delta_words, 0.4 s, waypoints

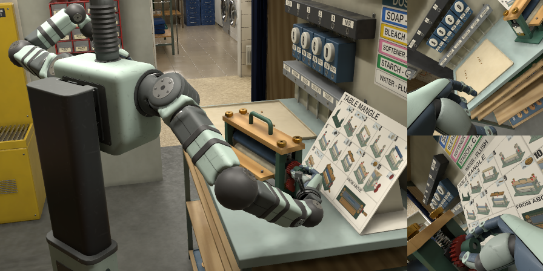R 249 628 1253, -46 -3 89, 89 0 46, 17, tips 13 26 104, 20 55 106, 5 57 104, -8 36 47. L -315 447 1742, 0 100 1, -93 0 -37, 32, tips 12 -11 105, 18 -81 105, 5 -30 61, -11 -81 102. Base. Camera 1605, -1 38 93, 100 3 0

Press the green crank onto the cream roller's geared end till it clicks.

R right 0 tipaway 0 close 15t501518494i498489497m500494498r500500500 L down 1 away 2 tipaway 0 close 1t500500500i500499500m500500501r500500500 B500500500
